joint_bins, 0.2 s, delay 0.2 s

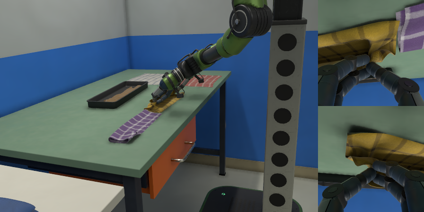R joints -49 -20 88 -64 -74 -22, 390 -97 849, 68 15 -72, -32 94 -10, 0, tips 0 -1 143, 12 11 145, -12 9 146. L joints -38 -23 90 -68 -64 -26, 401 137 849, 67 -15 -72, 33 94 11, 0, tips 0 1 144, 12 -11 146, -12 -7 146. Torso joints 789. Base. Camera -120 1336 1204, 37 -88 -28, -93 -37 -5

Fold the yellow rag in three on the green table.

127 128 127 128 127 130 0 128 128 128 128 128 128 128 128 128 127 128 126 127 127 130 0 128 128 128 128 128 128 128 128 128 128 128 128 128
